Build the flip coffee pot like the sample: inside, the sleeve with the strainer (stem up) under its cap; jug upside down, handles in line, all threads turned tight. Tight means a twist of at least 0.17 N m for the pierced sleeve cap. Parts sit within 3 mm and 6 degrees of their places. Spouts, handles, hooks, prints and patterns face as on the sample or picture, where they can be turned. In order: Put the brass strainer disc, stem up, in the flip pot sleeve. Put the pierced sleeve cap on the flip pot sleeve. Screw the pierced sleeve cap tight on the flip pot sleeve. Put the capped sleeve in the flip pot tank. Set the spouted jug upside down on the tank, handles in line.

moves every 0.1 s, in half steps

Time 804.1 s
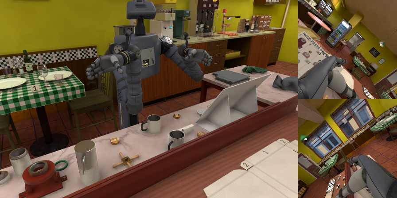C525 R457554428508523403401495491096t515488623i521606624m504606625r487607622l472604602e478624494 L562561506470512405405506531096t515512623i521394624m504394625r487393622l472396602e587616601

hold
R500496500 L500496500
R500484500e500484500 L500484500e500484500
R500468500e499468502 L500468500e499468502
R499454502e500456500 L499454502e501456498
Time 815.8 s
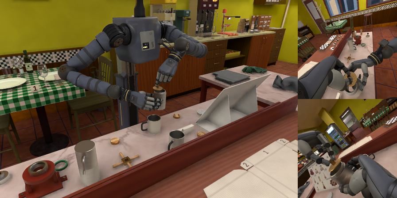C525 R508606480590521538539501408057t515510624i520583625m504582625r487580621l472579610e384581516 L509586480466593513537500593001t515466624i516445625m507455563r490457556l478458551e577562561

hold
hold
L508500507499500497500
L514500512498500495500
R502498501 L511502509498500495500
L503504504
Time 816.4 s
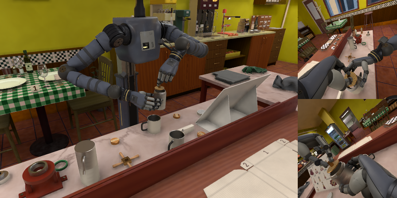C525 R509606480590521538538501408057t515510624i520583625m504582625r487580621l472579610e384581516 L511587481469594512537500593001t515466624i516445625m507455563r490457556l478458551e579562562

L500508500
L500510500
L500510500
Rt500516499m501495499 L502512501
L502518501
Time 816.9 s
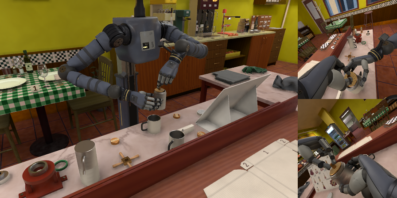C525 R509606480590521538538501408057t515510624i520583625m504582625r487580621l472579610e384581515 L511590481469594512537500593001t515466624i516445625m507455563r490457556l478458551e579563562

L500524500t502490497i502510496
L500526500t501497499i501503499
L500522500t500501500i500499500
L500514500t500502500i500498500
L500506500t500503500i499497500
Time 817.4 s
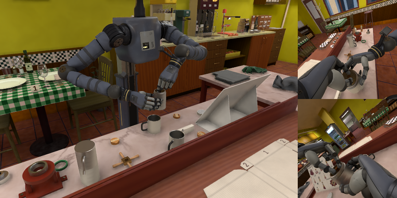C525 R509606480590521538538501408057t514510624i520583625m504582625r487580621l472579610e384581515 L511595481469594512537500593005t515469624i516443626m507455563r490457556l478458551e578566563

Lt500503500i499497500
L499498502
L499488502t500501500i500496500m500501503r500502502l500501502
L500474500t500498500i500496500m500501504r500501504
L500456500t500499501m500503506r500503504l501502505
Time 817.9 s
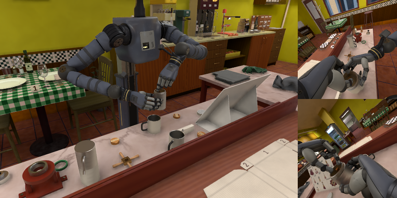C525 R509606480590521538538501408057t514510624i520583625m504582625r487580621l472579610e384581515 L511591481469594512537500593008t515470624i516438625m507456566r490458559l478459553e578565563

L500446500m500500506r500501506l500501503
L500462500m500500505r500500504l501502503
Rt503516498 Lm500499504r500500504l501501503
Ll501501503
Lm500500502r500500502
